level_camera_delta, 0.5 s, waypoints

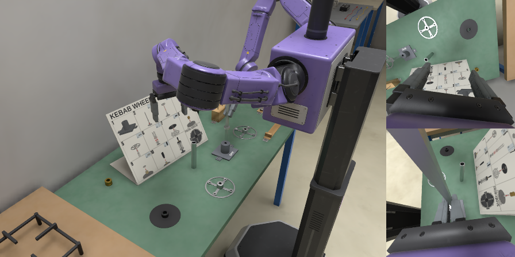R 143 664 1130, -38 71 -59, -84 0 55, 10. L -79 540 918, 0 100 0, -90 0 -44, 94. Base. Camera 865, 0 55 84, 100 0 0

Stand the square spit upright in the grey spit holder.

R499509499500500500491 L500500500 B500500500
